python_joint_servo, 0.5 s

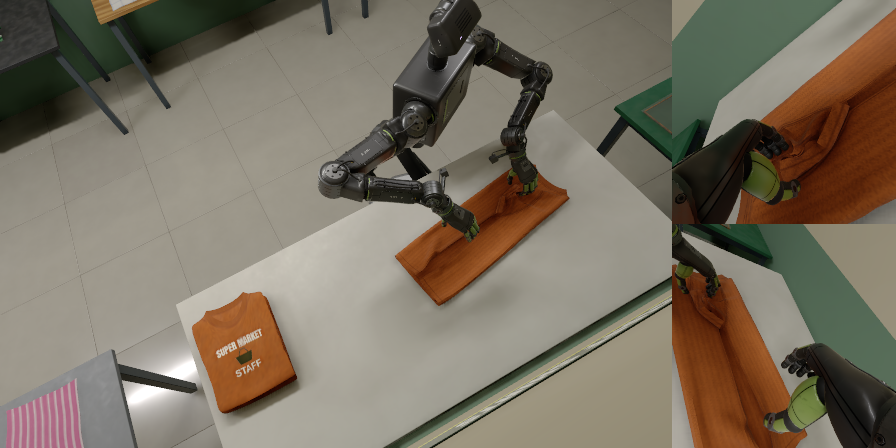R joints 64 112 -72 140 79 -45 21, 307 -359 197, -2 -1 -100, 97 25 -2, 70, tips 15 4 125, 21 90 125, 4 89 126, -12 90 121, -28 91 108. L joints 57 25 -88 113 23 -75 70, 410 -13 36, 0 -2 -100, -93 38 -1, 46, tips 15 -16 125, 21 -77 125, 4 -77 125, -12 -78 121, -28 -79 109. Torso joints 443. Base. Camera 423 -1014 1479, -33 32 -89, 83 54 -12
right.servo_j([1.125, 1.953, -1.257, 2.444, 1.377, -0.782, 0.364])
right.gripper.move(0.070)
right.move_thumb(0.015, 0.004, 0.125)
right.move_index(0.021, 0.090, 0.125)
right.move_middle(0.004, 0.089, 0.126)
right.move_ring(-0.012, 0.090, 0.121)
right.move_little(-0.028, 0.091, 0.108)
left.servo_j([0.994, 0.443, -1.544, 1.977, 0.399, -1.303, 1.229])
left.gripper.move(0.046)
left.move_thumb(0.015, -0.016, 0.125)
left.move_index(0.021, -0.077, 0.125)
left.move_middle(0.004, -0.077, 0.125)
left.move_ring(-0.012, -0.078, 0.121)
left.move_little(-0.028, -0.079, 0.109)
torso.move(0.443)
base.move(0.000, 0.000, 0.000)

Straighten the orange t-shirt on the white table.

right.move_thumb(0.015, 0.004, 0.124)
right.move_index(0.021, 0.090, 0.126)
right.move_middle(0.004, 0.089, 0.125)
right.move_little(-0.028, 0.091, 0.109)
left.servo_j([0.989, 0.451, -1.546, 1.995, 0.392, -1.312, 1.235])
left.gripper.move(0.029)
left.move_thumb(0.015, -0.025, 0.125)
left.move_index(0.021, -0.067, 0.125)
left.move_middle(0.004, -0.068, 0.125)
left.move_ring(-0.012, -0.068, 0.121)
left.move_little(-0.028, -0.069, 0.109)
